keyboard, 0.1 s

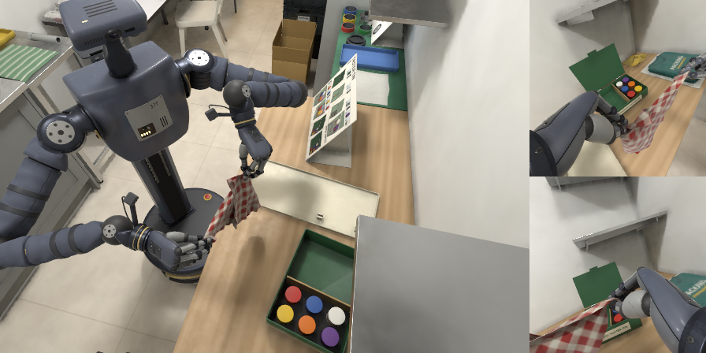R -144 703 310, 87 39 29, 43 -34 -83, 0, tips 16 39 125, 25 48 125, 6 48 126, -10 43 56, -22 42 51. L -47 688 511, -21 94 -27, -73 3 68, 0, tips 15 -37 125, 26 -46 124, 6 -47 125, -10 -43 56, -22 -41 51. Base. Camera 1002, 0 81 59, 100 0 0

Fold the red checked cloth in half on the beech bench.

R> r11 q1 j2 L> a2 f1 s4 k1 j1
